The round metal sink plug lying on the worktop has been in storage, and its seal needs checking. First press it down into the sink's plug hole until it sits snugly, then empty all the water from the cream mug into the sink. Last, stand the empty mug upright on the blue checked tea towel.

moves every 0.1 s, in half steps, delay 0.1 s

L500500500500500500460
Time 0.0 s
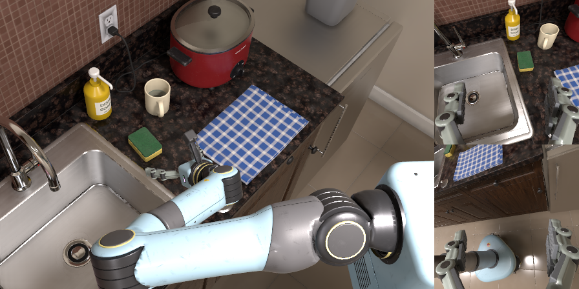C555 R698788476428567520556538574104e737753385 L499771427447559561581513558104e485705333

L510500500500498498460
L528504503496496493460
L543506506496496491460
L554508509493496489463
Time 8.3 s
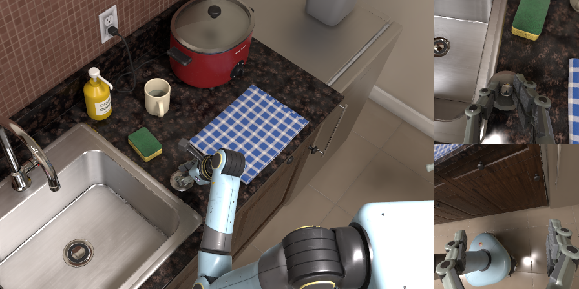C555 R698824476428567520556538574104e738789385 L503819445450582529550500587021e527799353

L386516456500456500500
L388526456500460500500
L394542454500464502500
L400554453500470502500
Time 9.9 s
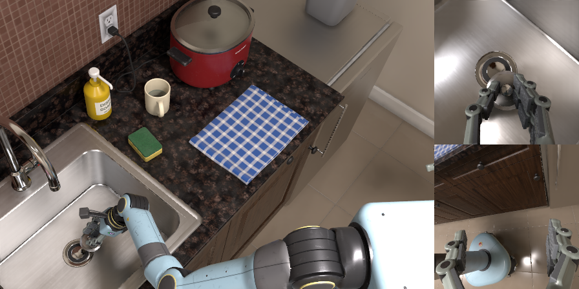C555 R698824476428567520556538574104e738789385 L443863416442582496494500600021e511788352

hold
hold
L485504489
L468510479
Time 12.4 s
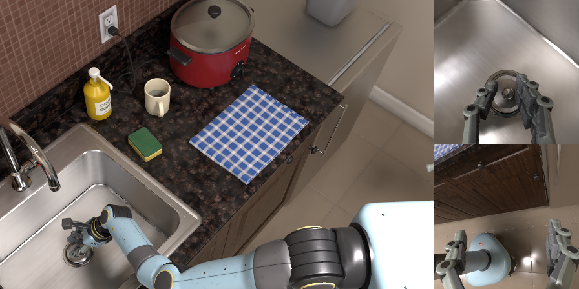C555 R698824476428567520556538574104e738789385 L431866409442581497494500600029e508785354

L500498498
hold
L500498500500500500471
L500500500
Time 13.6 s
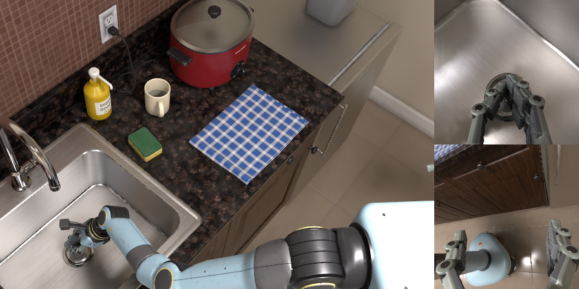C555 R698824476428567520556538574104e738789385 L430867408441581497494500600000e509785355

L504536499
L504540499
L504544499
hold
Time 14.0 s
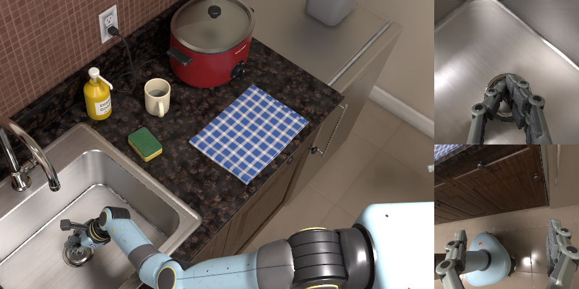C555 R699825475428566520556538574104e738789385 L430867408441580497495500600000e509786356

hold
hold
L500520498499498494500
L493494498
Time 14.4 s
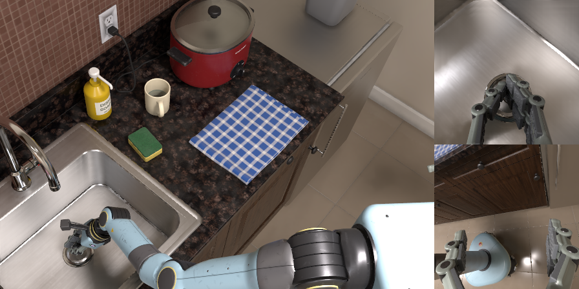C555 R699825475428566520556538574104e738789385 L430867408441580497495500600000e509786356

L489472499501496496500
L487452499501496498500
L495462497
hold
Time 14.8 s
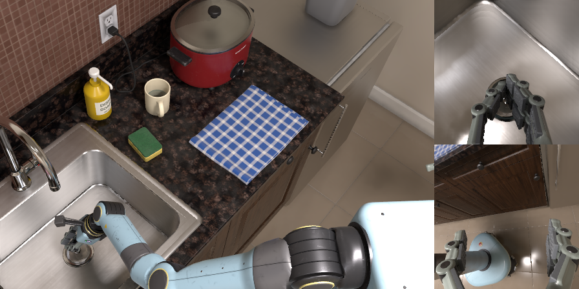C555 R698824476428567520556538574104e738790385 L428861408444582496493500600000e506783353

L500500498
R500500500 L500500502
L501496504500502502540
L506482523500508506540
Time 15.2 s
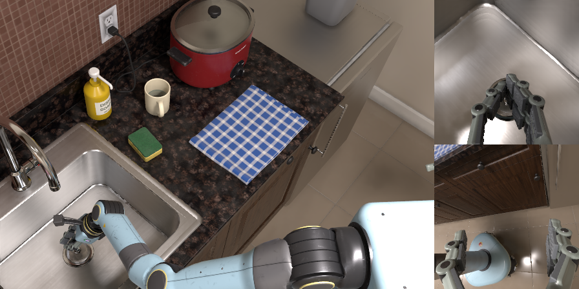C555 R698824476428567520556538574104e738789385 L428861408444583496493500600000e505782352

L512462547499516511540
L520442573500524516540
L525428593501530522540
L528420602504534524540
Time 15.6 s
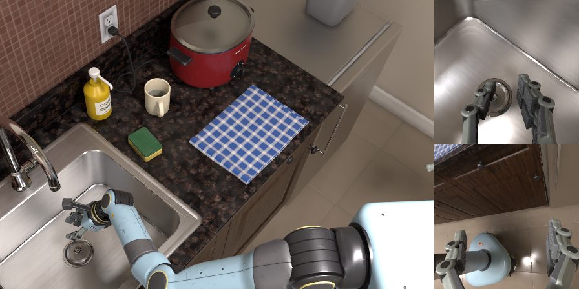C555 R698824476428567520556538574104e738789385 L431852419436577504506500600041e505782352

L527416607504534524540
L529416606506534523540
L531418608508534523527
L535420607509534520500
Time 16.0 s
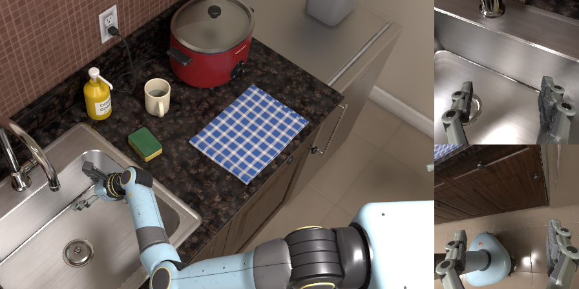C555 R698824476428567520556538574104e738789385 L437835441427565522530501595098e507784355

L541422607509534518500
L549426605508534515500
L557428603507532511500
L563432602506532507500
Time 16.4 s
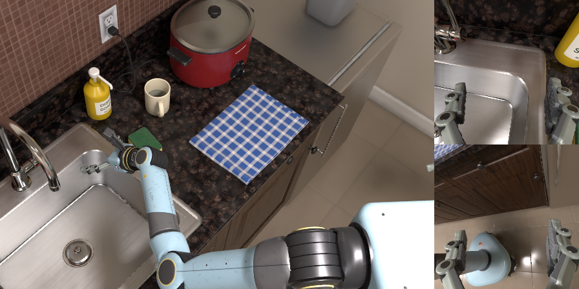C555 R698824476428567520556538574104e738789385 L446819463428555543551501586104e510786361

L568436600505530505500
L574442597502530501500
L580448596502530500500
L586458596502530500500
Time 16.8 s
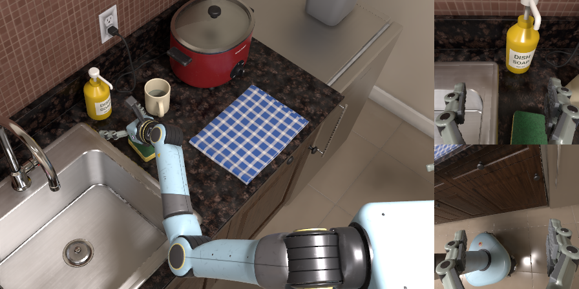C555 R698824476428567520556538574104e738789385 L460806484438552558568501573104e516787373

L592470595502528500500
L595488592500528500500
L591502584500526500500
L574512564502520500500
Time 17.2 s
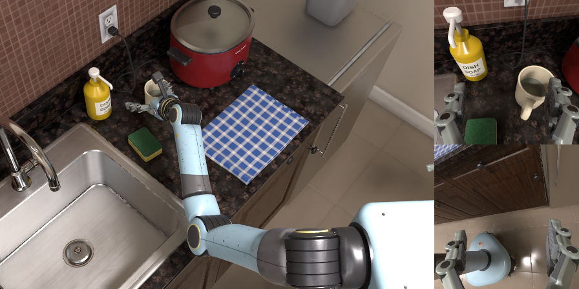C555 R698825476428567520556538574104e738789385 L479802504450552569582501558104e526788386

L554514542502514500500
L527512518502508500500
hold
hold
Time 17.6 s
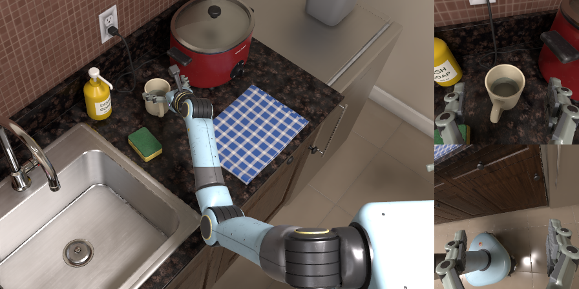C555 R698825476428567520556538574104e738789385 L489804512456551574586500551104e533788393

hold
hold
hold
L496516507
L489536515
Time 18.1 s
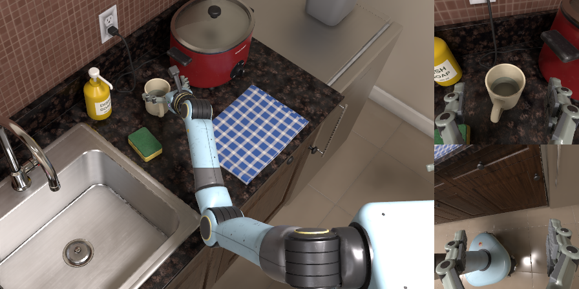C555 R698825476428567520556538574104e738789385 L489804511457551574586500550104e533788393

L485556524
L483562529
L483560529
L482550527
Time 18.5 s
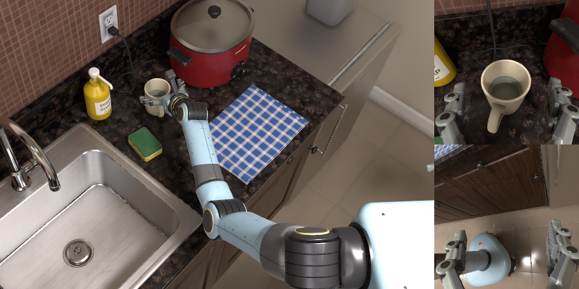C555 R698824476428567520556538574104e738789385 L486814516457551574586500550104e535785398

L485538524
L490524519
L496512509
hold
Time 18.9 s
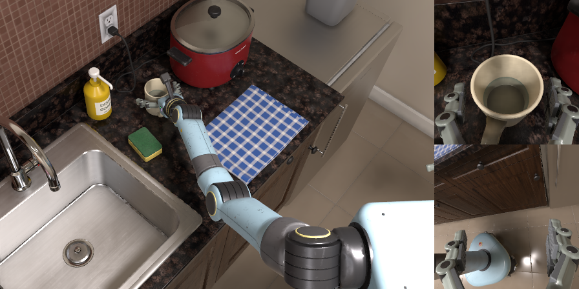C555 R698825476428567520556538574104e738789385 L482823521457551574586500550104e536778406

hold
hold
L500500500500500500460
L500500500500500500460
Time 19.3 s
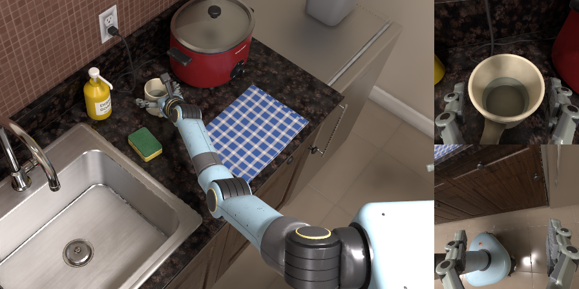C555 R698825476428567520556538574104e738789385 L482823521457551574586500550103e536777407

L500498500500500500460
L500498498500500500460
L500498498500500500460
L500498500500500500490
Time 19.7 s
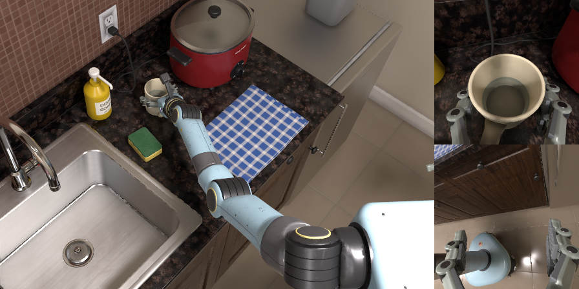C555 R698825476428567520556538574104e738789385 L482823521457551574586500550078e536777407

L500498500500500500490
L500498500500500500490
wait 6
L502496500
hold
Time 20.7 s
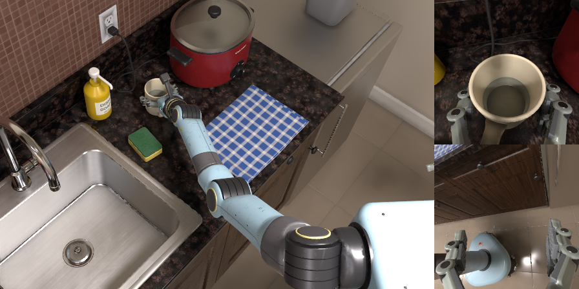C555 R698824476428567520556538574104e738789385 L482823521457551574586500551078e536777407

hold
hold
L500474500
L499448496500498500500
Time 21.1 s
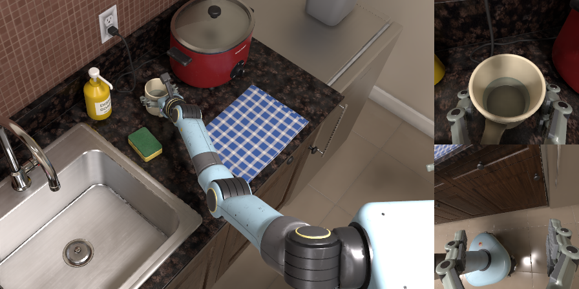C555 R698825476428567520556538574104e738789385 L482823521457552574586500551078e536777407

L495420487502494500500
L488414470502488500500
L473432443502476500500
L460464413502462500500
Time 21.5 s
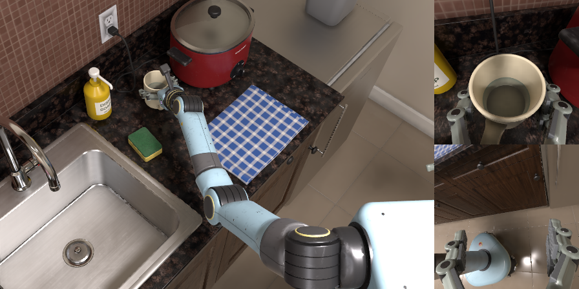C555 R698825476428567520556538574104e738789385 L481810519454552572584500554078e534781402

L453488396504454499500
L450496391504452499500
L450500391502452500500
L452500390502452500500
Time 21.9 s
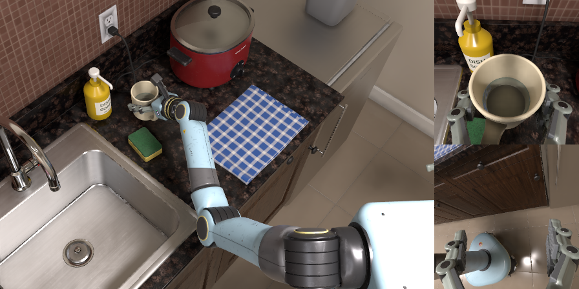C555 R698824476428567520556538574104e738789385 L473806500436551557565497576078e531788391

L452500390504452499500
L452500388504452499500
L452500388502450501500
L454500390502450501500
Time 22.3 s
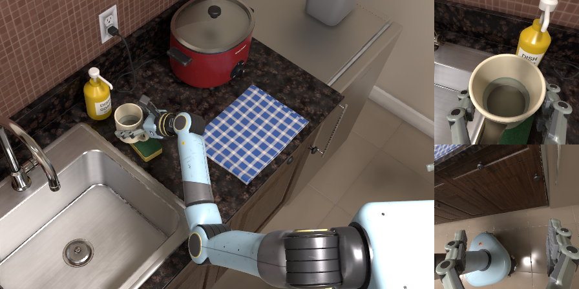C555 R698824476428567520556538574104e738789385 L463807478421551535537495593078e527791381

L456502391502452501500
L457498395502454501500
L463500410500462500500
L473498433500470500500
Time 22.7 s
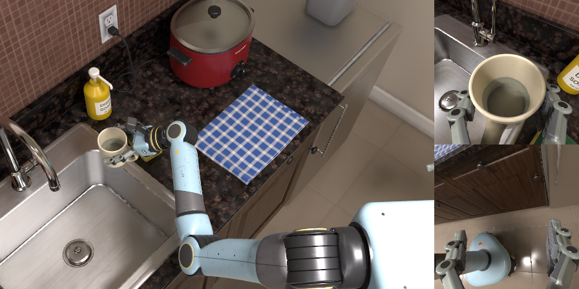C555 R698825476428567520556538574104e738789385 L454807456414550508505493600078e521791374

L486498460500482502500
hold
L499496496500498500500
hold
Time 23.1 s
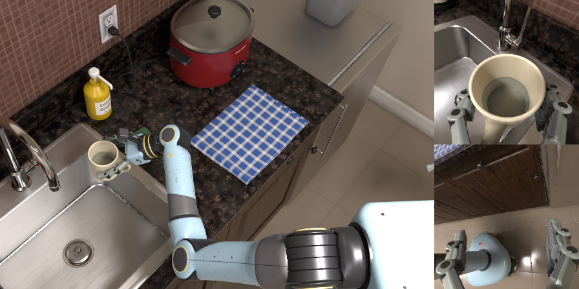C555 R698824476428567520556538574104e738789385 L451807447413550496491492599078e518790372

hold
L501498498
hold
L499500496504498501500
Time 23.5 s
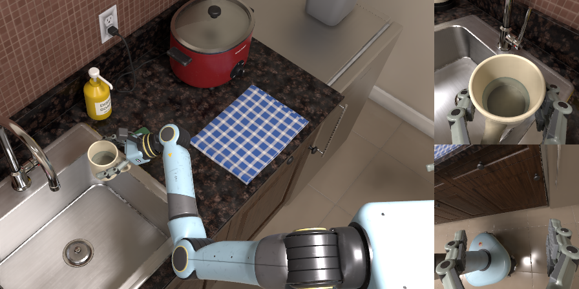C555 R698824476428567520556538574104e738789385 L450807447414550496491492599078e518789372

L494506491513492503500
L486516485522486507500
L481522480531480509500
L478524477540476511500
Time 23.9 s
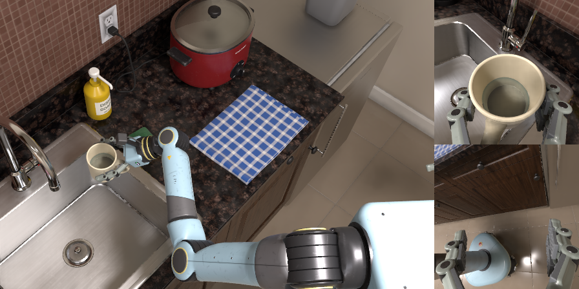C555 R698824476428567520556538574104e738789385 L449809445413548496486484598078e518790370

L479524474542476510500
L479526474542476510500
L479524474542476512500
L482522476544478512500
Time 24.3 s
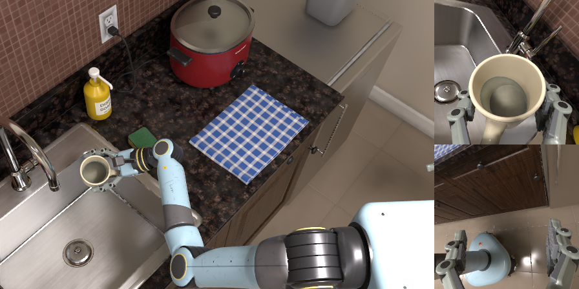C555 R698824476428567520556538574104e738789385 L444815440410543494473455585078e518791367

L484520475544478512500
L484516477544478512500
L484516477544480512500
L488512478544480512500
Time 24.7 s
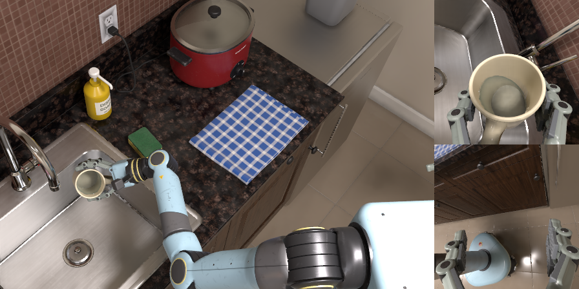C555 R698824476428567520556538574104e738789385 L440820435408537492466429562078e518791365

L491508480545480514500
L493506481547482513500
L496504483547482513500
L498498482545482514500
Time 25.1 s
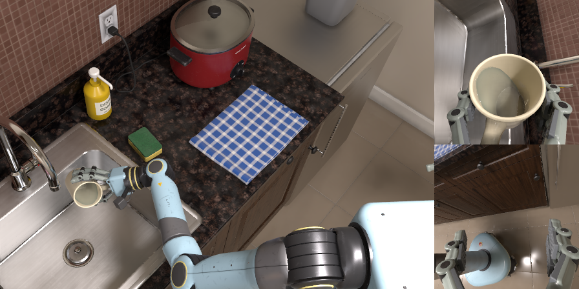C555 R698824476428567520556538574104e738789385 L438823431406531491467411531078e518792363

L500496484545482514500
L502494485545484514500
L504492484547486513500
L506490484547486515500
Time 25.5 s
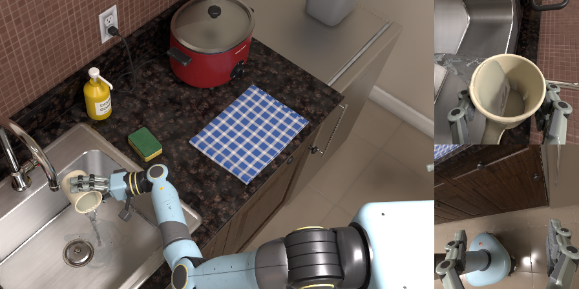C555 R698824476428567520556538574104e738789385 L437823428404526488475403497078e519793361

L508490484547486515500
L509488485545486516500
L508486484545488516500
L508488484543490514500
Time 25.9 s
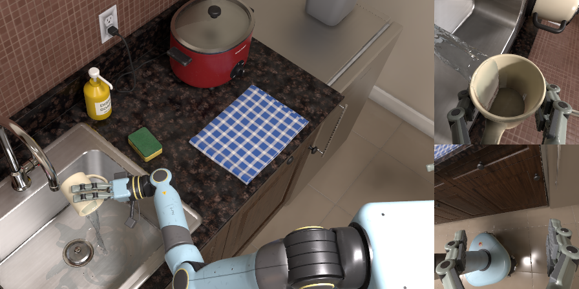C555 R698824476428567520556538574104e738789385 L439821425403519486487408463078e520794359

L509490485538492511500
L506492490525494508500
L503494495512496505500
hold
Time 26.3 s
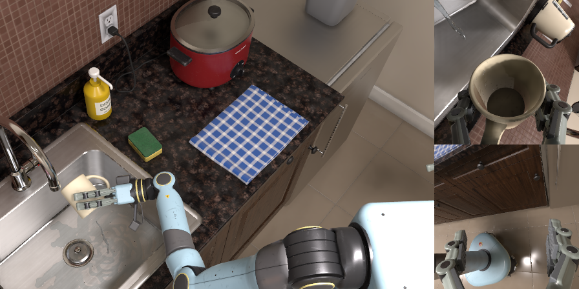C555 R698824476428567520556538574104e738789385 L440819422402515485497420440078e520794356

L500498500
hold
hold
hold
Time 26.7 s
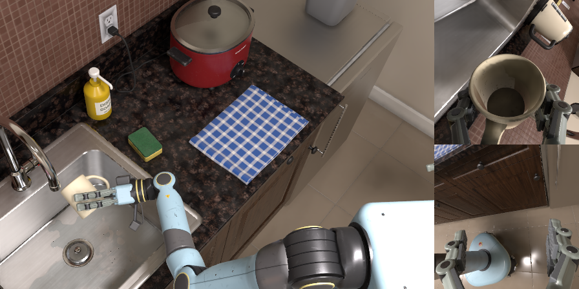C555 R698824476428567520556538574104e738789385 L440819422402514484498421439078e520795357

L499498504486504495500
L496498509471508491500
L493498514455512484500
L492500518444514481500
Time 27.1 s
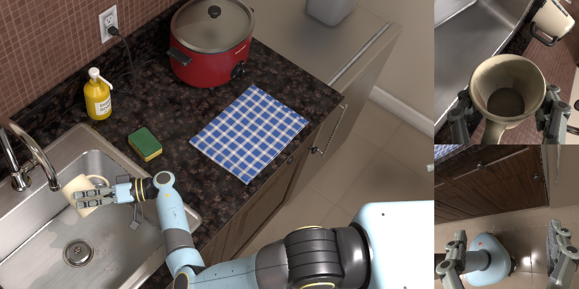C555 R698824476428567520556538574104e738789385 L440819423402516486494415447078e520794357

L495498522437518479500
L499498521435522479500
L505496521435528481500
L512494522436532483500
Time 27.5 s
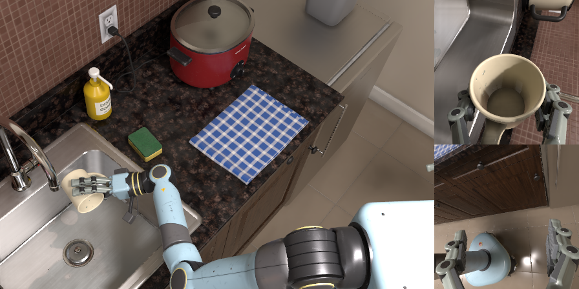C555 R698825476428567520556538574104e738789385 L439819427404525489476403489078e518793359

L522490521439536486500
L530488521441538488500
L541488523442542490500
L547486523445546493500
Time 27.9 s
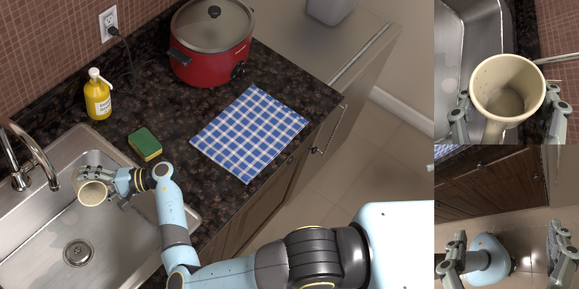C555 R698825476428567520556538574104e738789385 L443818432406533499469413538078e516792355

L553484522448550497500
L557482521448552499500
L559482522449552500500
L562482524450552504500
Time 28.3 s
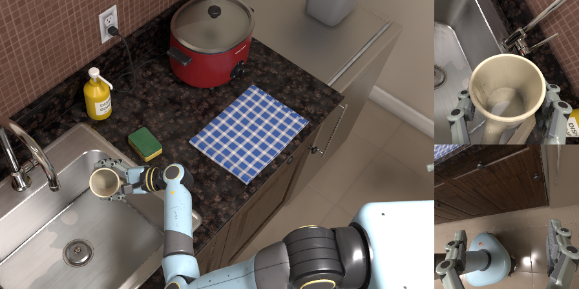C555 R698824476428567520556538574104e738789385 L453815437410540517487437577078e514791348

L564482525452554506500
L569484530452556508500
L580484538455558511500
L592486545460558512500
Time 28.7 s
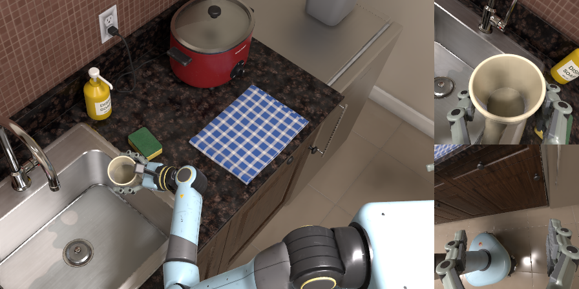C555 R698824476428567520556538574104e738789385 L467812443418546535522469592078e513789343

L603486557468558512500
L611486565474554511500
L614490570484546508500
L613494573491540506500
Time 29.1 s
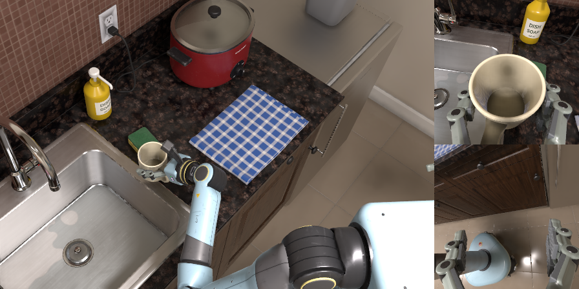C555 R698824476428567520556538574104e738789385 L487810454432551553559495580078e521796345

L612496575497534503500
L610496576500530500500
L612496575501528498500
L612498575502528500500
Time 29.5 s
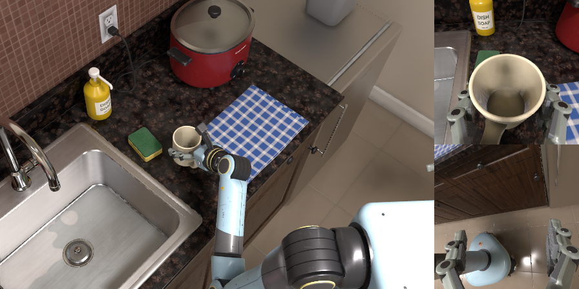C555 R698824476428567520556538574104e738789385 L510809469445551566577501563078e542805355

L612498575502528500500
L609500574501528498500
L601504567501526498500
L591514560501524498500
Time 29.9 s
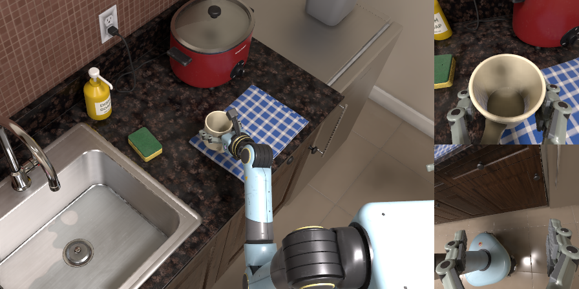C555 R698825476428567520556538574104e738789385 L532810484459551575588501547078e563808366

L566532541502518500500
L539548523500510500500
L516550508500504498500
L507540502
